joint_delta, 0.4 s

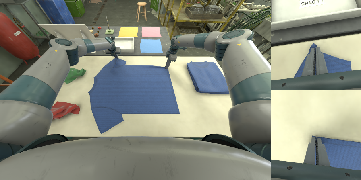R joints 89 25 -123 54 -70 63 -65, 770 -302 835, 1 0 -100, -100 1 -1, 4. L joints 83 15 -113 46 82 -42 42, 909 193 845, 50 -1 -87, -1 -100 0, 4. Torso joints 748. Base. Head 0 58. Camera 127 -1 1458, 53 0 -85, 0 -100 0

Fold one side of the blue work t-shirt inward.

R546544477621446441584498 L576559476658440473614499 B500500500
